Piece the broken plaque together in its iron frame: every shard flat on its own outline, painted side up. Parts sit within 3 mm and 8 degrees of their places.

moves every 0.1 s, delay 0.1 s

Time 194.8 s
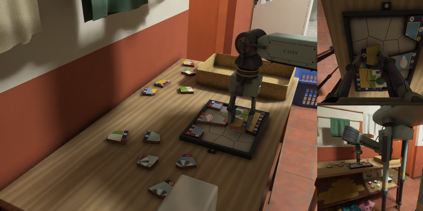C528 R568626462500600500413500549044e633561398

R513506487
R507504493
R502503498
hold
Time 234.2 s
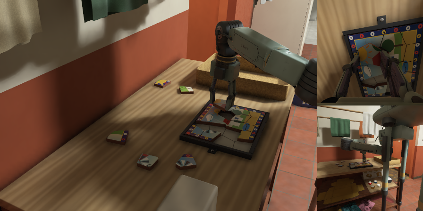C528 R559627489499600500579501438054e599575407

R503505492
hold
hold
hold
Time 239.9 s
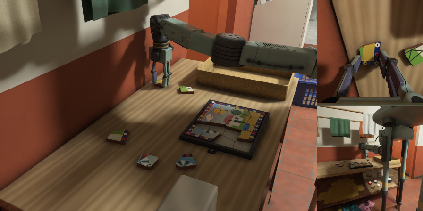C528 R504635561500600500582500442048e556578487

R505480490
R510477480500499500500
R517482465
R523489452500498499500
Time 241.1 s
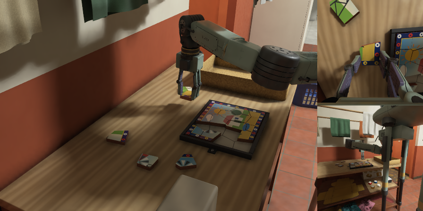C528 R532626504499600500585501448048e577572426

R528500443499498499500
R528500441
R528500442500498499500
R527500443
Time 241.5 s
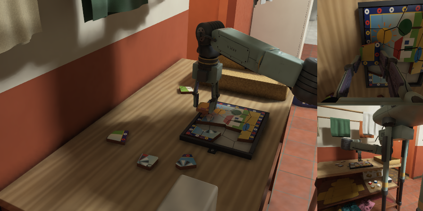C528 R544625480500600500586500450048e597573408

R528500442500498500500
R528500443
R528501442499498499500
R527503444
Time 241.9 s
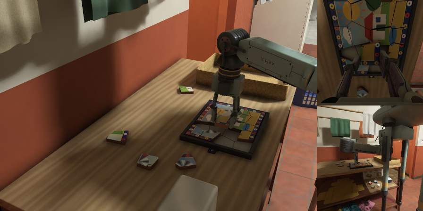C528 R556626456499600500588501452048e623577396

R522505454500499499500
R516507466500499500500
R509507480499499500500
R503505492
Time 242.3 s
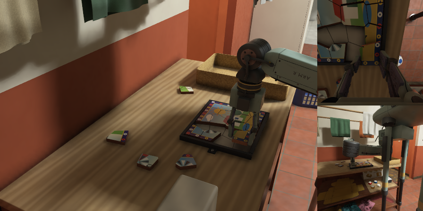C528 R563628441500600500588500453048e639581393

R500502499
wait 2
R500500500
R500501500
R500503500500499500500
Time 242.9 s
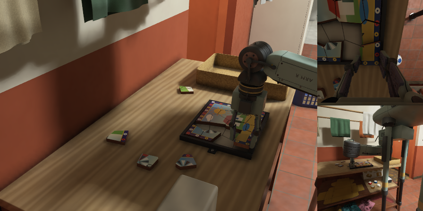C528 R563629440500600500588500453048e639581393

R500505500
R500506500
R500505500
R500505501
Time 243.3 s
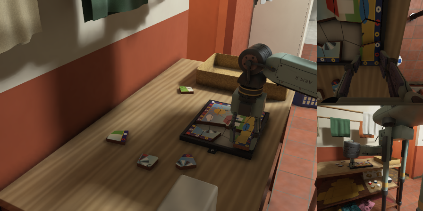C528 R563631440500600500589500454048e639582393

R500505501
R500504501
R500502500
hold
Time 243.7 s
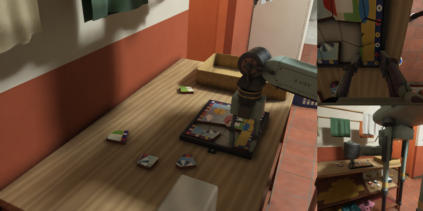C528 R563633441500600500589500454048e639583393

hold
hold
R500500500500500500510
R500500500500500500508
hold
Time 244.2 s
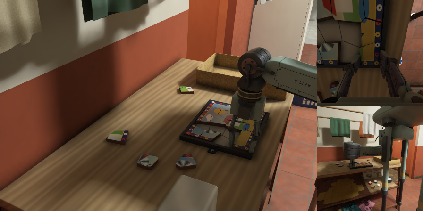C528 R563633441500600500589500454053e639583393

hold
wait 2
R499496500500500500529
R495492499
R481489496
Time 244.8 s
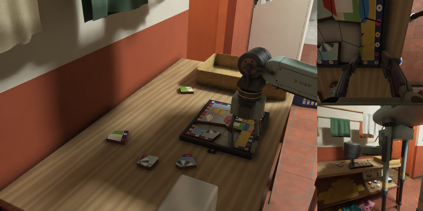C528 R563632441500600500589500454060e638582393

R466489492500501500500
R450492489
R441496486500501500500
R435499485500502500500
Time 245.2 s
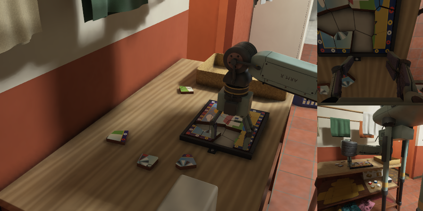C528 R547628437500600500588500453086e623579396

R435501485
R435501485
R434501485499501501500
R434505485499502502500
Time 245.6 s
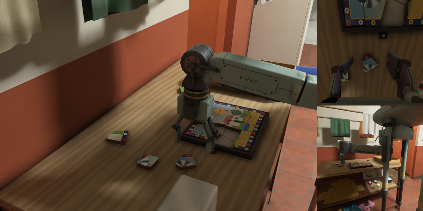C528 R519628430501600501587499452086e601579405

R436509486
R449514488499501501500
R464516492499501501500
R481514495
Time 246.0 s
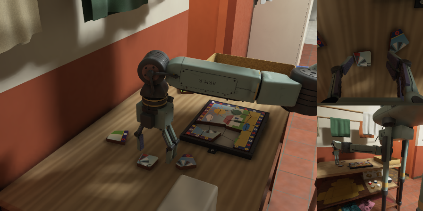C528 R495632425502600501586499450086e583581418

R493510498
R499505499
R500502499
hold
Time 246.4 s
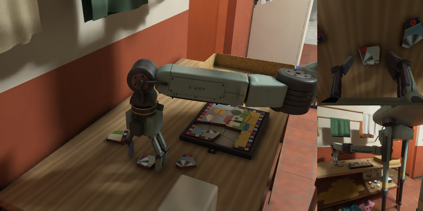C528 R492635424500600500586500449086e582582419

hold
R500500500500500500460
R500500500500500500460
R500500501500500500460
R500500501500500500463
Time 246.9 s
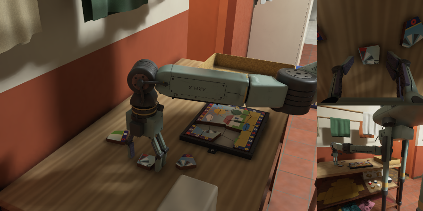C528 R492635424500600500586500449077e582582419

R500500500
hold
hold
hold
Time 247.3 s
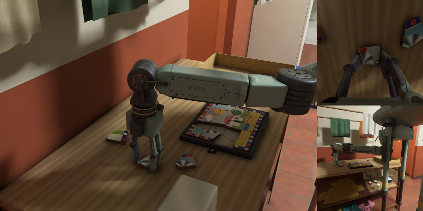C528 R492635424500600500586500449048e582582419

R500499500
R500494500500500500494
R502488501
R509481506
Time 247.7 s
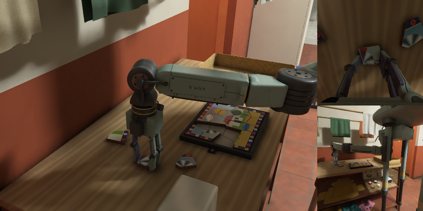C528 R492634424500600500586500449048e582581419

R519478514500499500500
R533482524
R545488533500498500500e532500474
R553495537501498499500e533501475
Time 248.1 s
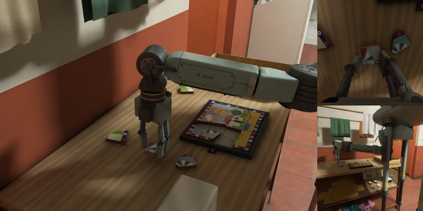C528 R502626432499600499587500450048e592578411

R554499538501498499500e531500479
R555500539501497499500e527501483
R554500540
R554501539501498498500
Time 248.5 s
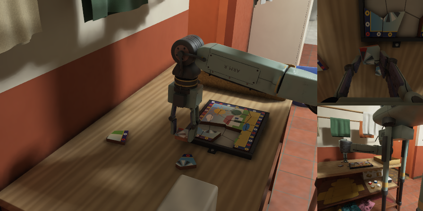C528 R525626448499600499589501454048e604578403

R553502538501498498500
R544505531501498499500
R532507524
R519506514501499499500
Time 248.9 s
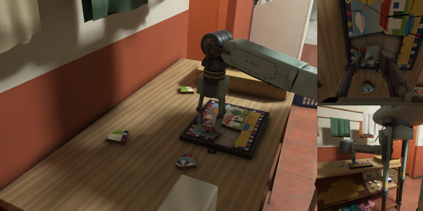C528 R545627462499600499590500456048e610578400

R507505506
R501503502
hold
hold
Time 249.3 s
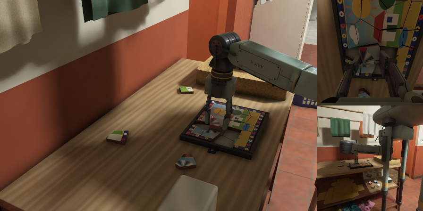C528 R548629465500600500590500456048e610579400

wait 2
R500501500
R500502500
R500503500
R501505500
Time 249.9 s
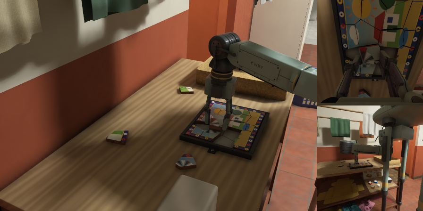C528 R548629465500600500590500456048e610579400

R501506500
R500506500
R500505499
R500505499
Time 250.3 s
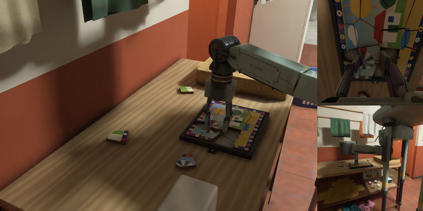C528 R548632465500600500590500456048e611580400

R500504500
R500502500
R500501500
hold
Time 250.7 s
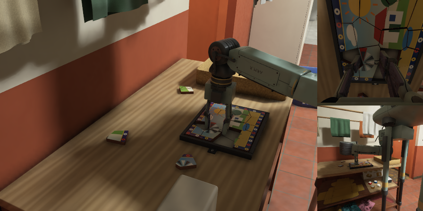C528 R549633465500600500590500456048e611581400

hold
R500500500500500500510
R500500500500500500509
hold
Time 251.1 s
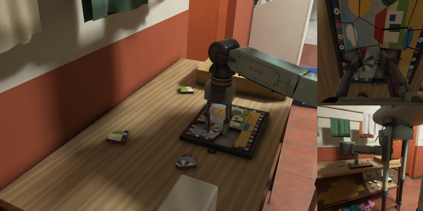C528 R548633465500600500590500456053e611581400

hold
hold
hold
R500496499500501500531
R497492496500503500500
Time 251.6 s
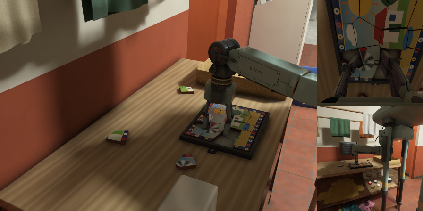C528 R549633465500600500590500456059e611581400

R488488483500511500500
R478487470500521500500
R467491456500531500500
R461497447500536500500
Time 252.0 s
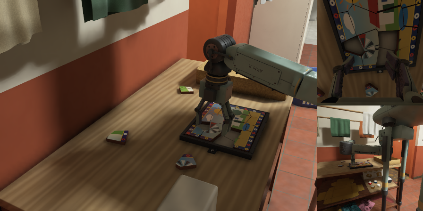C528 R540628453500600500574500432088e611580399

R459503443500539500500
R461509446499538501500
R468514455499532501500
R477516468499522501500
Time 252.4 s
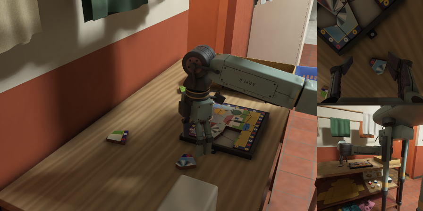C528 R524631431501600501529501404088e608584401

R487514483499512501500
R495510495
R499505500499501501500
R500502500
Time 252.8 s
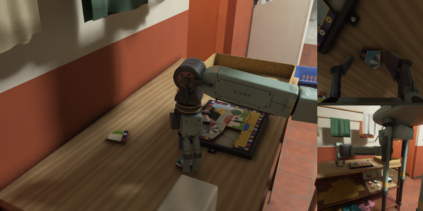C528 R521635426500600500519500402088e607586401

hold
hold
R500500500500500500461
hold
hold
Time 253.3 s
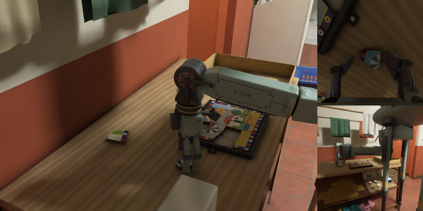C528 R521635426500600500519500402084e607586401

hold
hold
hold
hold
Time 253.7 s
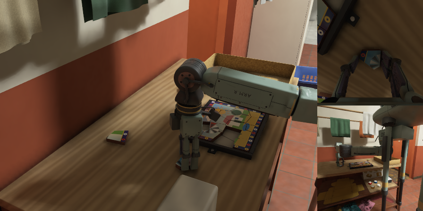C528 R521635426500600500519500402054e607586401

hold
R500499500
R500494501500500500494
R500488502500499500500
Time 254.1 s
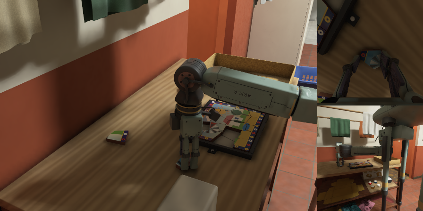C528 R521635426500600500519500402054e607585401

R503481509500493500500
R507478518500486500500
R512481533500476500500
R516489544501467499500
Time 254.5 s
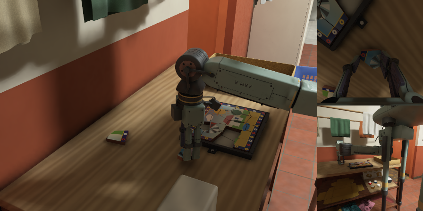C528 R523627432499600499533500406053e607581401

R519496551501462499500
R520499553500460499500
R520501553500459500500
R519503551501461500500e488497507
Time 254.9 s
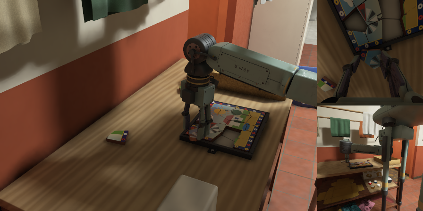C528 R531625453500600499578499438053e604577403

R516505542501468500500
R512507532501476499500
R507507517501486499500
R502505507
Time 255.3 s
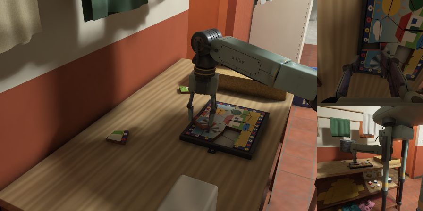C528 R537628470500600499597500476053e600577406

hold
R500501500
hold
hold
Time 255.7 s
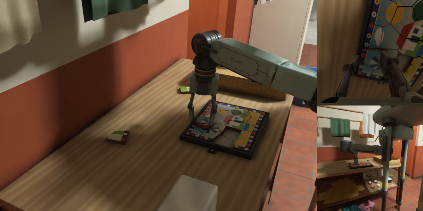C528 R537629470500600500597500477053e599577406

hold
R500500500500499500500
R500501500
R500503500
R500505500
R500506500
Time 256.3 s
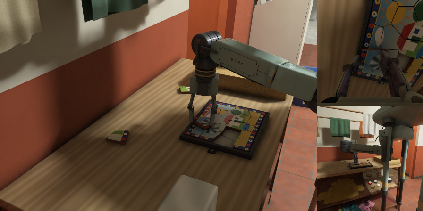C528 R537630470500600500598500478053e599578406

R500506500
R500505500
hold
hold
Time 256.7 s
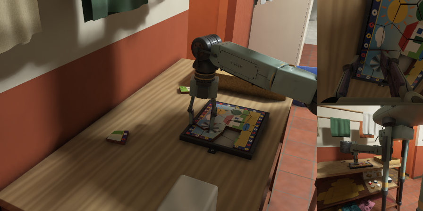C528 R537632470500600500598500478053e599579406

R500500500
hold
R500500500500500500510
R500500500500500500509
hold
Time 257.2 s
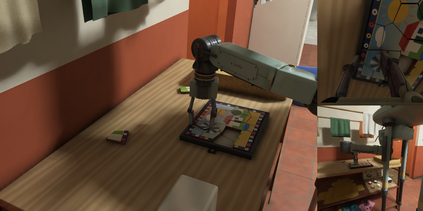C528 R537632470500600500598500478057e599579406

hold
hold
hold
R500497501500500500524
R500493504
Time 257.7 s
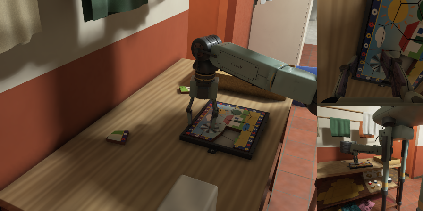C528 R537632470500600500598500478063e599579406

R499490517500498500500
R497490531500495500500
R496493546500494500500
R496497555500493500500
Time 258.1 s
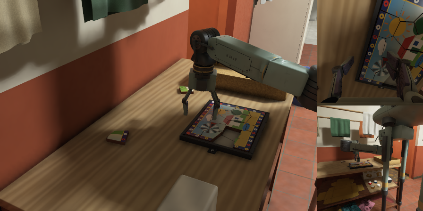C528 R536628482500600500599500484087e591575412

R496500559500492500500
R495500560500492500500
R495500559500492500500
R496500559500492501500
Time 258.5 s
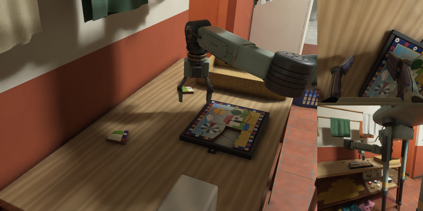C528 R534628507501600499600499495087e576572428

R496500561501492501500
R495500560501492500500
R495504558501492500500
R496508555500493501500
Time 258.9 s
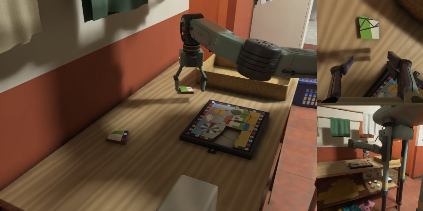C528 R532629533501600500600499508087e564571449

R497513545500494501500
R497515531501496500500
R498514517501498500500
R499510505
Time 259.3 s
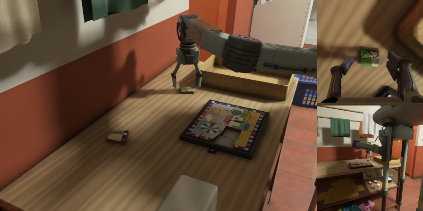C528 R531634548501600499599499514087e559573462

hold
R500501499
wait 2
R500500500500500500460
R500500500500500500460
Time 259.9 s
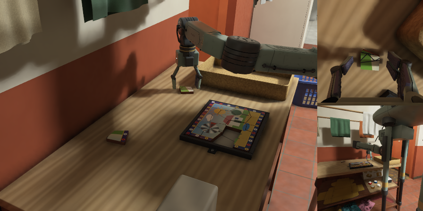C528 R531635548500600500599500514087e559574462

R500500500500500500460
R500500500500500500464
hold
hold
